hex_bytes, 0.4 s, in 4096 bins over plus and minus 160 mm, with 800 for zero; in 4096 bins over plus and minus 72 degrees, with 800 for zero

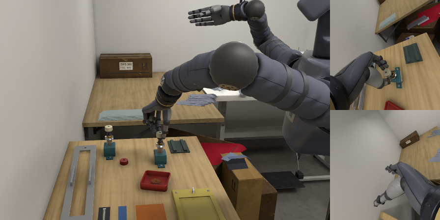R 118 84 1347, -96 17 -20, -20 4 98, 96, tips 15 -12 123, 21 106 124, 4 106 125, -13 107 122, -28 104 102. L -11 437 1021, 0 100 0, 49 0 -87, 29, tips 15 -25 124, 24 -69 125, 6 -69 126, -10 -41 64, -22 -40 58. Base. Camera 545, 0 33 94, 100 -1 0

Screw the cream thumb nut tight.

8008008008008008000008008008008008008008008008008008008008008008008068078097F87FB49FB2780080080080080080080080080080180A81580781681E800800800
